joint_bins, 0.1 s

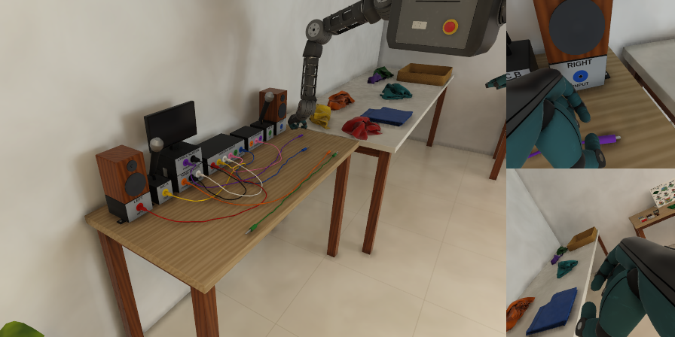R joints -33 46 -12 134 67 -15 26, 345 -98 369, 8 89 -44, 99 -2 15, 9, tips 18 30 106, 18 64 108, 7 43 75, -10 40 66. L joints -33 69 -74 82 -39 -62 -119, -42 615 61, 53 6 -85, 23 -97 7, 8, tips 18 -30 106, 18 -64 108, 6 -43 74, -10 -40 66. Torso joints 611. Base. Camera -1373 -566 726, 57 68 -46, 76 -65 -1

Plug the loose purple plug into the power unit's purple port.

128 128 128 128 128 128 128 24 128 128 128 128 128 128 128 128 128 128 128 128 130 122 126 116 123 131 123 24 128 128 128 128 128 128 128 128 128 128 128 128 128 128 128 128
